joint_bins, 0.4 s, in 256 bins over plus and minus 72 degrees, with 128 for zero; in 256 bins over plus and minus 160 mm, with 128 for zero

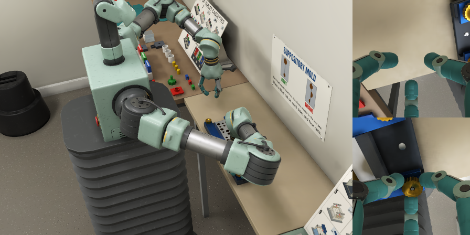R joints 74 42 -101 124 -141 95 12, 374 -173 48, 0 0 -100, -71 -70 0, 23, tips 0 -19 147, 17 10 147, -18 10 147. L joints 99 50 -120 115 -117 79 -37, 435 262 106, 0 0 -100, 19 -98 0, 37, tips 0 26 147, 23 -13 146, -23 -13 147. Torso joints 455. Base. Camera -49 -1193 1164, 16 78 -61, 96 -28 -10

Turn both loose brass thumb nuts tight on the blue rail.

128 128 128 128 128 128 128 12 128 131 126 124 125 126 132 126 126 128 135 130 133 125 131 144 66 128 128 128 128 128 128 128 128 128 128 128 128 128
